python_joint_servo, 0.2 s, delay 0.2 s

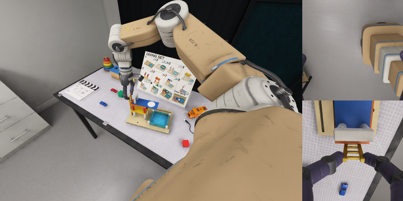R joints 112 31 -129 72 -67 26 18, 476 -354 935, -1 2 -100, -38 93 2, 23, tips 0 -19 145, 0 20 146. L joints 146 31 -136 86 -84 45 -141, 405 356 1135, 0 0 -100, 0 -100 0, 126, tips 0 75 146, 0 -74 147. Torso joints 504. Base. Head -50 45. Camera 74 -62 1376, 45 -54 -71, -77 -64 0
right.servo_j([1.947, 0.538, -2.257, 1.253, -1.175, 0.462, 0.311])
right.gripper.move(0.023)
right.move_thumb(0.000, -0.019, 0.145)
right.move_index(0.000, 0.020, 0.146)
left.servo_j([2.541, 0.536, -2.373, 1.496, -1.459, 0.785, -2.469])
left.gripper.move(0.126)
left.move_thumb(0.000, 0.075, 0.146)
left.move_index(0.000, -0.074, 0.147)
torso.move(0.504)
base.move(0.000, 0.000, 0.000)
head.move(-0.871, 0.784)

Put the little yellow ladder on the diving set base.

right.servo_j([1.931, 0.538, -2.257, 1.251, -1.163, 0.453, 0.308])
right.gripper.move(0.008)
right.move_thumb(0.000, 0.013, 0.127)
right.move_index(0.000, -0.027, 0.115)
head.move(-0.868, 0.783)
